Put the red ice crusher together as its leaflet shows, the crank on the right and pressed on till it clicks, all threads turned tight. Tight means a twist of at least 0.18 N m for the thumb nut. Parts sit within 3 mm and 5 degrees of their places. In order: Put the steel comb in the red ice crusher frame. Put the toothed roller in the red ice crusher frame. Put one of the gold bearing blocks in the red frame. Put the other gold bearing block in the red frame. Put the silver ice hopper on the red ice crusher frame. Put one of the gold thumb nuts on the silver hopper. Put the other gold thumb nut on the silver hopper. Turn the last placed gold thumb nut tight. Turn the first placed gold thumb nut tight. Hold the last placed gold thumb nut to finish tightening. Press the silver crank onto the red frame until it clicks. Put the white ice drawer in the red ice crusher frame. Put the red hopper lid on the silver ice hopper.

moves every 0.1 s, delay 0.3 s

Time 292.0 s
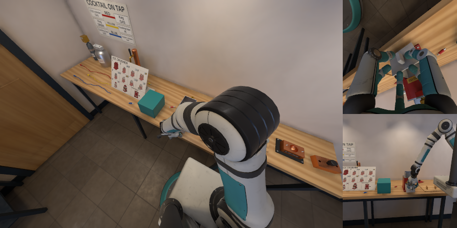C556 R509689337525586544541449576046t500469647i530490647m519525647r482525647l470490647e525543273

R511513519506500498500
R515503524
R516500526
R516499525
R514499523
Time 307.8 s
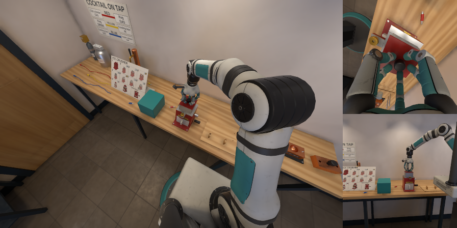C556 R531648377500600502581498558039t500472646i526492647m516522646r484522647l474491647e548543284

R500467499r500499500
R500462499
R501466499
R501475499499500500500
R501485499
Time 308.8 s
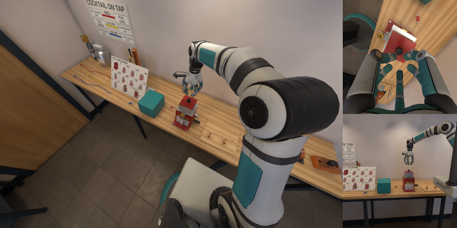C556 R531628377500600502581499558037t500473646i526492647m516522646r484522647l474491647e549540279

hold
hold
hold
R500499498
hold
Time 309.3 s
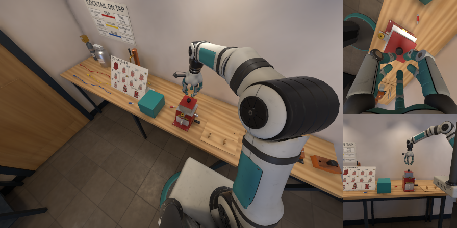C556 R531628377500600502581499558037t500473646i526492647m516522646r484522647l474491647e549540279

hold
R501499498
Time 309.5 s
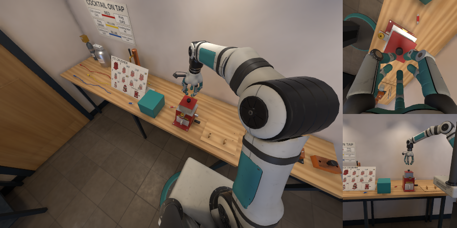C556 R531628377500600502581499558037t500473646i526492647m516522646r484522647l474491647e549540279

done
